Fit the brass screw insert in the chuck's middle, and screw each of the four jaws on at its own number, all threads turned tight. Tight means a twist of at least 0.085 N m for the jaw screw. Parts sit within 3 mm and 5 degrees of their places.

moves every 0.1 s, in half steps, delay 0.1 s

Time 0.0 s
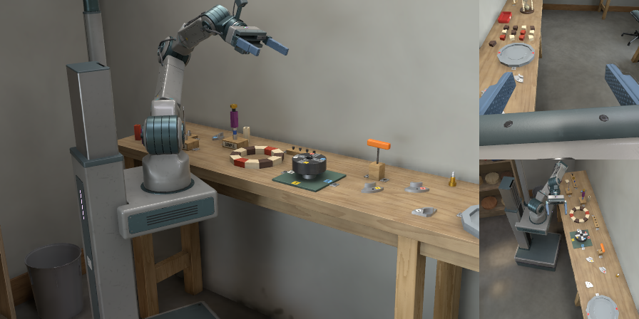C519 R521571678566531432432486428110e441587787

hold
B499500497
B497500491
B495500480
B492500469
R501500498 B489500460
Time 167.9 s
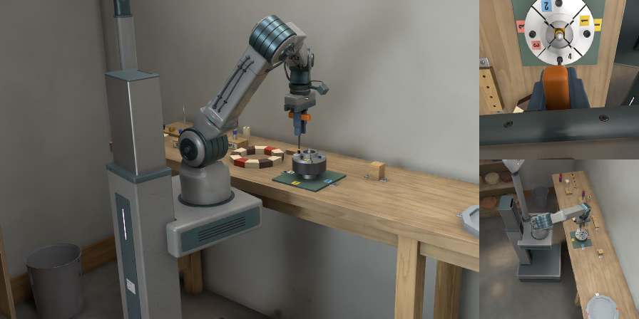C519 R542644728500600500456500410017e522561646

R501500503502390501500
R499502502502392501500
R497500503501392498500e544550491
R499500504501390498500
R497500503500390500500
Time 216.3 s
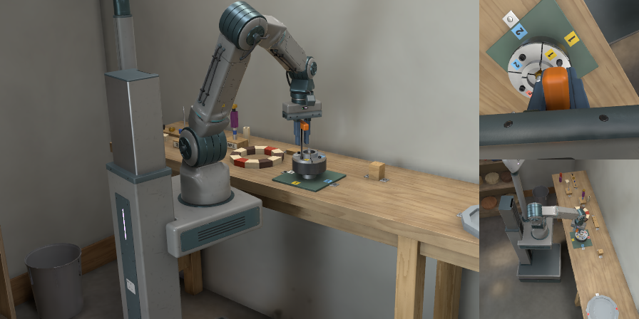C519 R543647713500600499404500473017e501549647

R501490503
R501482503500492500500
R502486501502454501500
R502496501502414501500
R504502501502394501500e570558445
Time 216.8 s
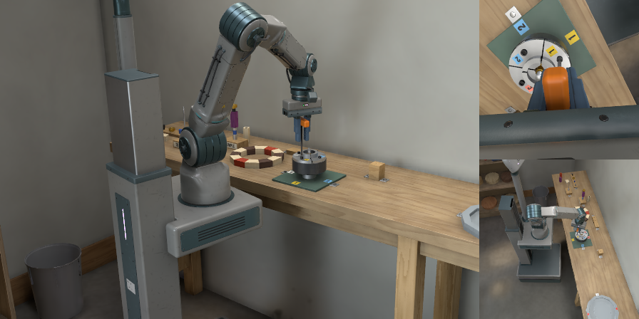C519 R543645714500600500412500452017e506553641

R501502503501390498500
R501500503501390498500
R501500503501390498500e566566465
R500500504500390500500
R499502504500390500500
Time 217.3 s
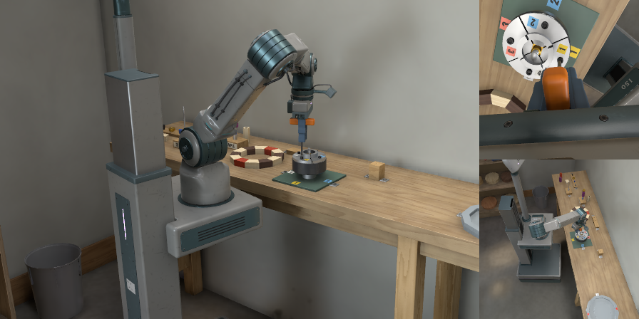C519 R544645714500600500505500400017e524570630

R499500504502390501500e554568482
R497500501502390501500
R497500501502392501500e550570491
R497502503501390498500
R497502501501390498500e546568502
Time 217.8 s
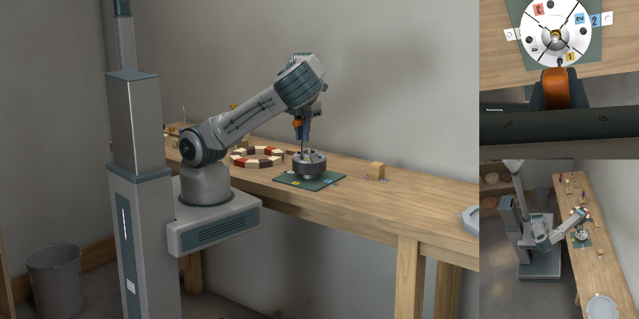C519 R543645715500600500582500443017e537588627

R498500499500390500500
R496500499500390500500e540568508
R498500499500390500500e525544507
R498502499500390500500e513524505
R496500499500390500500e504508500
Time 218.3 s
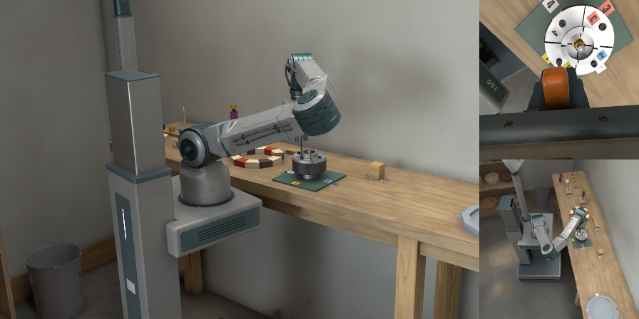C519 R543645715500600500591500541017e545602628

R497502497502390501500e497500497
R499502497502390501500e497498497
R499500497500390500500e499500497
R501500498500390500500e497496497
R501502496502390501500e499504497
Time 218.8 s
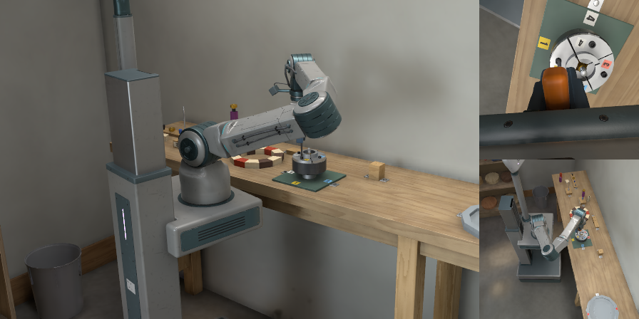C519 R542645714500600500503500600017e545602627

R501502496502390501500e501508496
R501502496501388498500e499500497
R501500498501396498500e504508501
R500500500500434500500
R502500501
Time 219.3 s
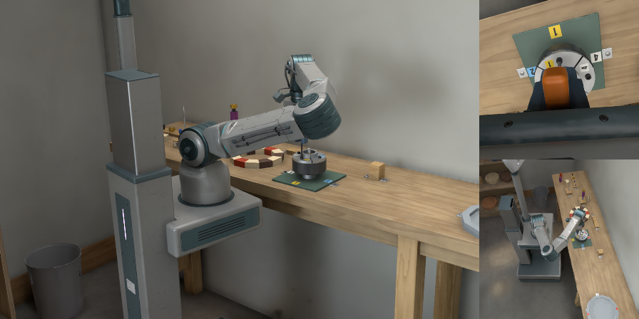C519 R542646714500600500426500567017e546605627

hold
R500500500500500500500
R500500500
hold
R498500499
R498502499
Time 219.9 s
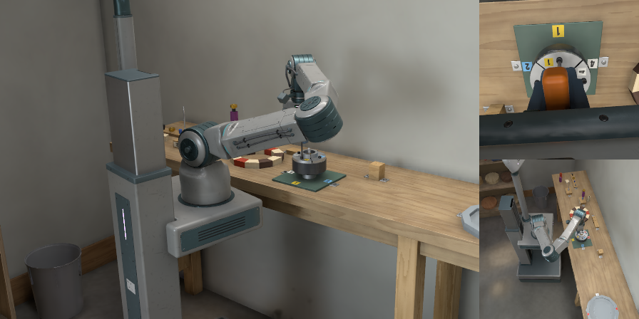C519 R543646714500600500423500564017e546605627

R500504500
R500506500
R500506500
R500508500500506500500
R500504500500544500500
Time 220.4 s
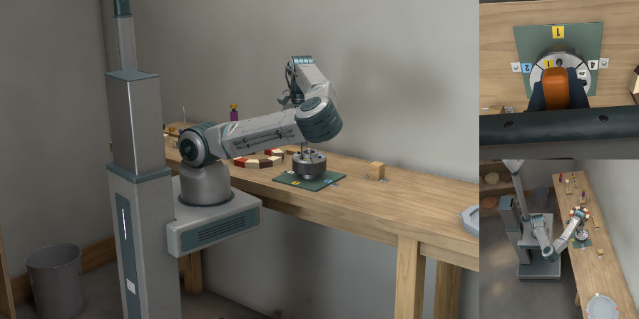C519 R542647713500600500424500565017e546605627

R499504502500586500500
R499504502498608499500
R499504502498612499500e465438497
R499504502500612500500
R499504502499612502500
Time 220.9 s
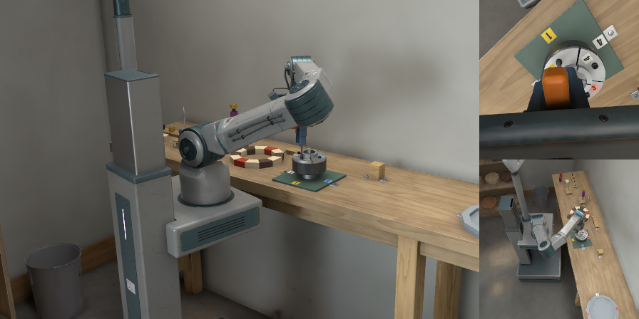C519 R542647714500600500495500600017e537590626

R499504502497612501500
R501504503497612501500
R501502503498612499500
R502502501500612500500
R502502501500612500500
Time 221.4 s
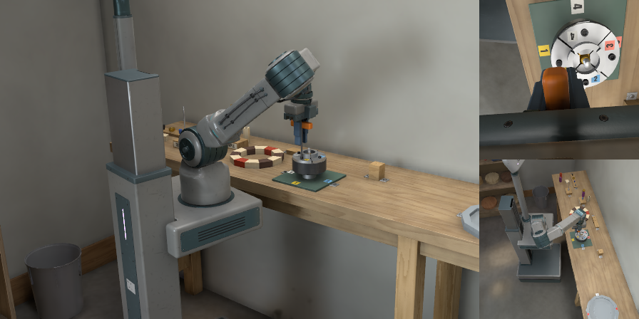C519 R542647715500600500583500556017e524571630

R502502501498612499500
R503502499497610501500
R503502499497610501500
R503500499497610501500
R501500498497610501500
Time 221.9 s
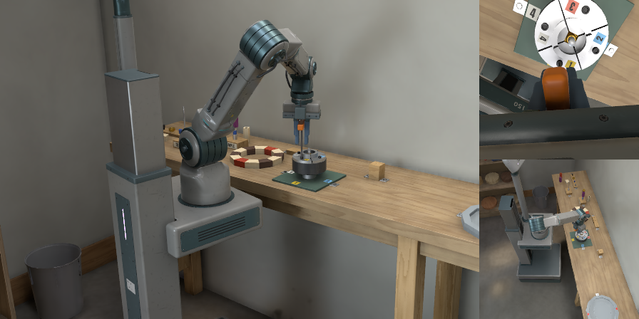C519 R543648715500600501591500458017e509555641

R501500498497610501500e455462541
R501500498497610501500e479480522
R499500497497610501500e496496505
R499500497499610502500e501500498
R499500497499610502500e498500499
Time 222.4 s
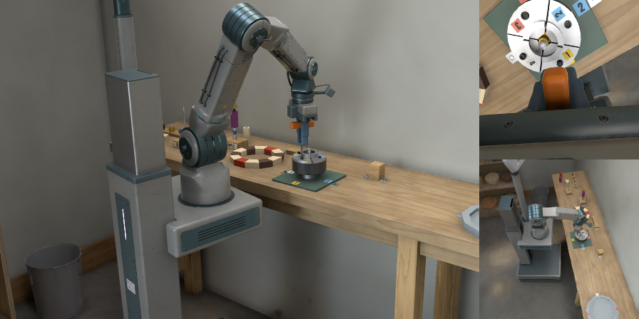C519 R544648714501600500512500401017e503550647

R499500497499610502500e504502495
R498500499499610502500e504502495
R498500499499610502500e500500500
R498500499499610502500e499502497
R497500501499604502500e502504494
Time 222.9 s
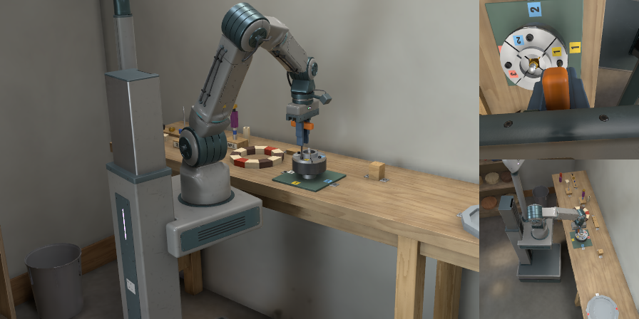C519 R544648714500600500422500438017e502549647

R497500501500566500500e504504495
R499500502500524500500
hold
hold
R499490502
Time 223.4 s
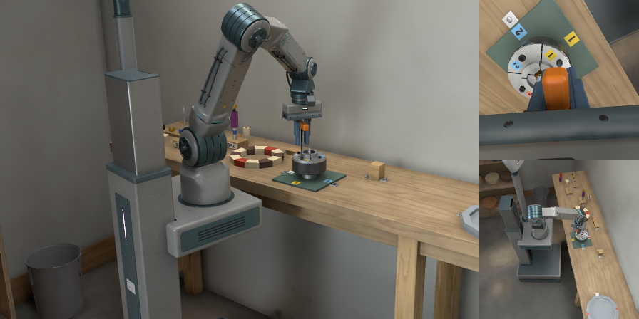C519 R543648713500600499404500473017e503550646

R499482502502492501500
R501486503502454501500
R504496501503414499500
R504500501501394498500
R502500501501390498500
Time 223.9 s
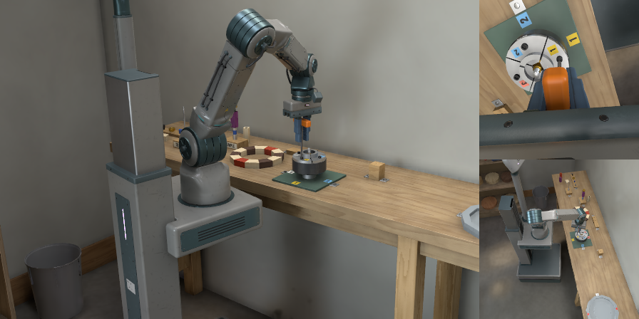C519 R544645714500600501424500435017e510557638

R500500504500390500500e569566459
R501502503500390500500
R500502504500390500500
R499500504502392501500e559566479
R499500504502390501500
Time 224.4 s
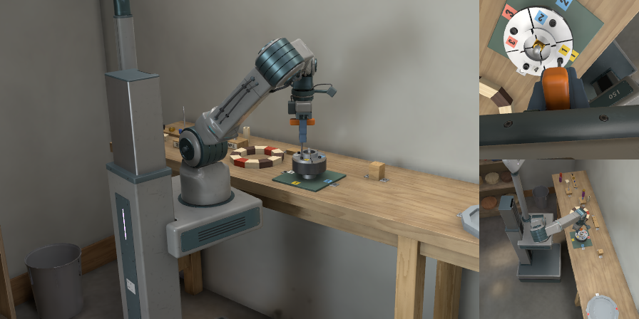C519 R543645715500600500515500401017e527575629

R499502502501390498500e554570488
R497500503501390498500
R496500500500390500500
R496500500500390500500e544568502
R497500501502390501500
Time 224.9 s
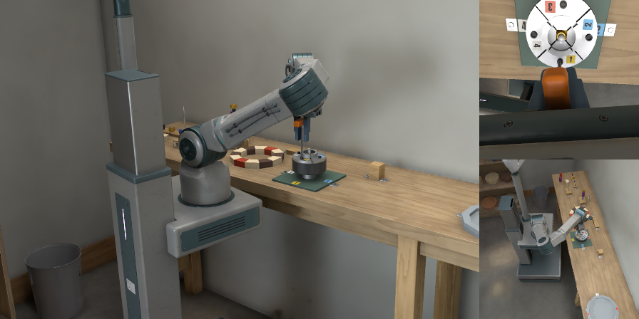C519 R543645715500600500592500461017e540593627

R498502499502390501500
R496500499500390500500e524542505
R496500499500390500500e512520507
R498502499500390500500e502502501
R497502497500390500500e495492496
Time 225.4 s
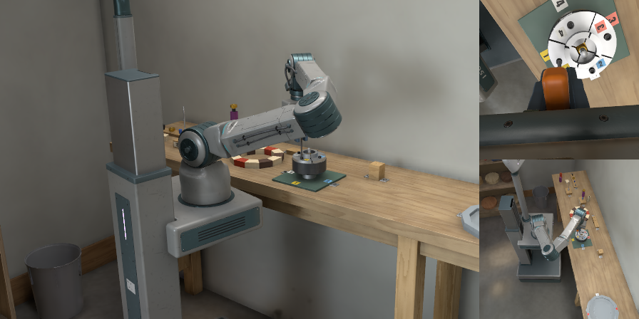C519 R542645715500600500575500566017e545602628

R498502495502390501500e500506496
R500500496502390501500e501510496
R501502496502390501500e497500497
R501500498501390498500e495492496
R501500498501390498500e499498497
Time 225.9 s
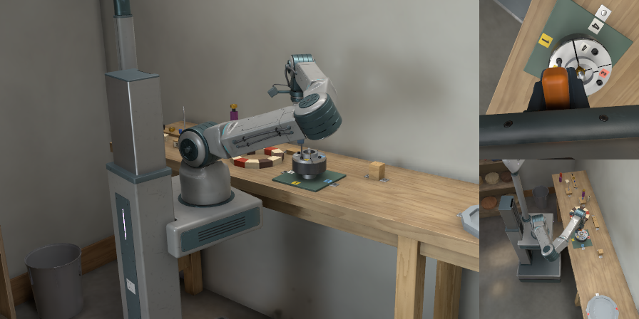C519 R542646714500600500493500600017e545602627

R503502497500390500500e500502496
R503502497500396500500e501506498
R501500498500434500500
R500500500500476500500e500500500
R499500502500496500500
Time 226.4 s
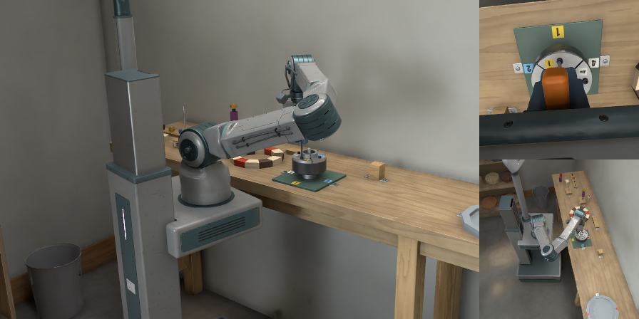C519 R542646713500600500423500564017e545603627

hold
hold
hold
R500502500
R500506500
R500506500
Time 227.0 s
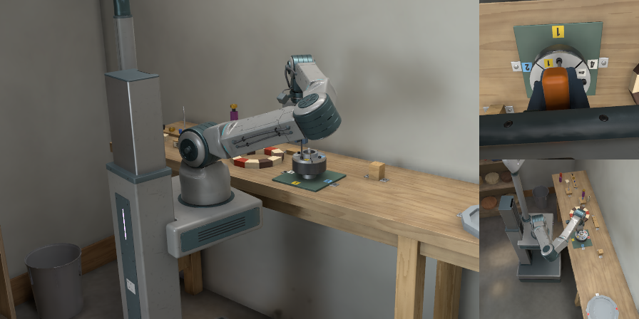C519 R542646714500600500423500564017e545603627

R500506500
R500506500502506501500
R499506502500544500500
R499506502500586500500
R499506504498606499500
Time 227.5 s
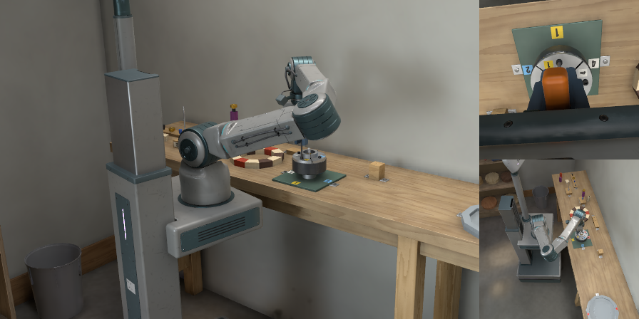C519 R542647714500600500447500584017e542598626

R499504502498610499500e468440501
R499504502499610502500
R499504502500610500500
R499504502498610499500
R501504503497610501500
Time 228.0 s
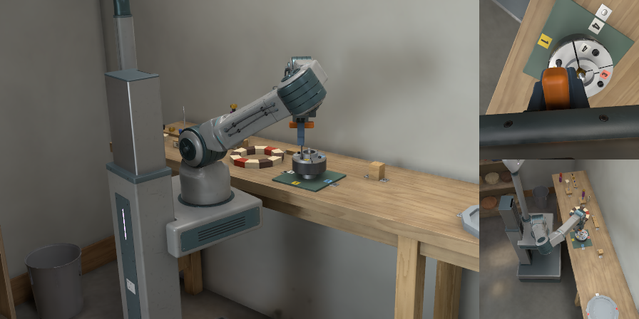C519 R542648714501600500533500594017e532581627

R501504503499612502500
R501504503500612500500
R502504501498610499500
R502502501497610501500
R502502501497610501500
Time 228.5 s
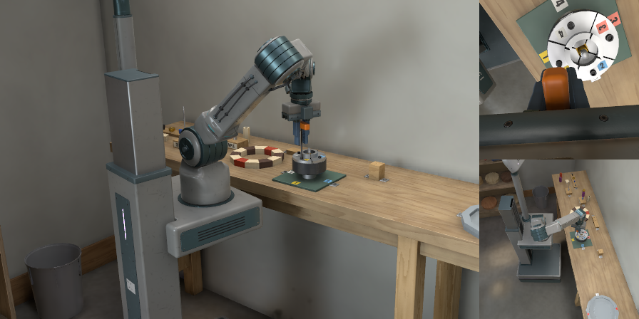C519 R543648715500600500599500512017e518564634

R503502499498610499500
R501502498498610499500
R501502498497610501500
R501502498497610501500e461468537
R501502498497610501500e483486517
